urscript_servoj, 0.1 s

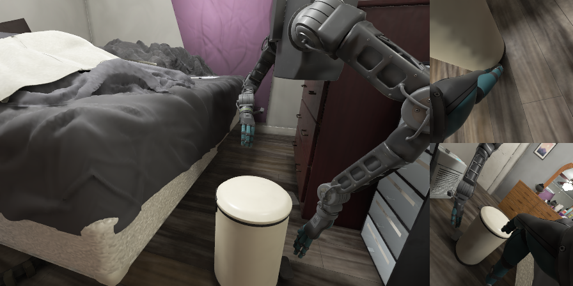R joints 20 50 -82 132 32 -33 -14, 181 21 441, 8 27 -96, -2 96 27, 96, tips 15 -13 123, 21 102 125, 4 106 125, -13 106 121. L joints -53 38 -33 93 -21 -31 69, -93 281 158, -54 -2 -84, -84 -5 54, 30, tips 56 -103 74, 27 -143 97, 4 -153 102, -17 -143 100. Torso joints 82. Base. Camera 291 894 763, 4 -94 -35, -100 -5 2
servoj([0.3426, 0.8651, -1.4325, 2.3122, 0.5548, -0.5776, -0.2376]) # right
rq_move(0) # right
set_thumb([0.015, -0.013, 0.123]) # right
set_index([0.021, 0.102, 0.125]) # right
set_middle([0.004, 0.106, 0.125]) # right
set_ring([-0.013, 0.106, 0.121]) # right
servoj([-0.9170, 0.6661, -0.5718, 1.6150, -0.3601, -0.5340, 1.2080]) # left
rq_move(176) # left
set_thumb([0.056, -0.103, 0.074]) # left
set_index([0.027, -0.143, 0.097]) # left
set_middle([0.004, -0.153, 0.102]) # left
set_ring([-0.017, -0.143, 0.100]) # left
set_torso([0.082])
set_base([0.000, 0.000, 0.0000])

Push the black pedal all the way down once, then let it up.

servoj([0.3410, 0.8663, -1.4323, 2.3134, 0.5531, -0.5773, -0.2373]) # right
set_thumb([0.015, -0.012, 0.123]) # right
set_index([0.021, 0.105, 0.125]) # right
set_ring([-0.013, 0.107, 0.121]) # right
servoj([-0.9152, 0.6635, -0.5723, 1.6103, -0.3618, -0.5315, 1.2079]) # left
rq_move(177) # left
set_thumb([0.056, -0.104, 0.074]) # left
set_ring([-0.018, -0.146, 0.097]) # left
